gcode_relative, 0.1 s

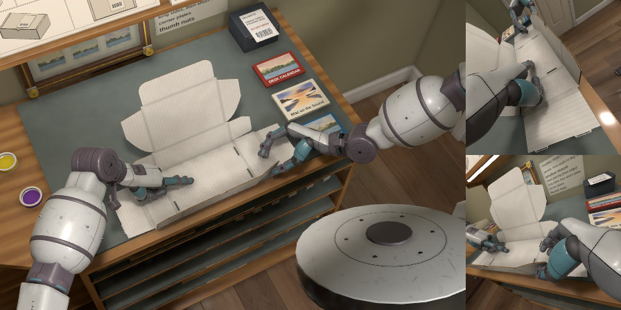R 622 -167 870, -1 82 -58, 100 1 -1, 41, tips 21 27 154, 30 87 155, 6 88 154. L 686 175 820, -1 11 -99, -5 99 11, 0, tips 37 -102 107, 38 -182 113, 7 -50 80. Base. Camera -50 345 2261, 45 -26 -85, -46 -89 3

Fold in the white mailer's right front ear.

T1 G91 G1 X9.2 Y7.6 Z1.9
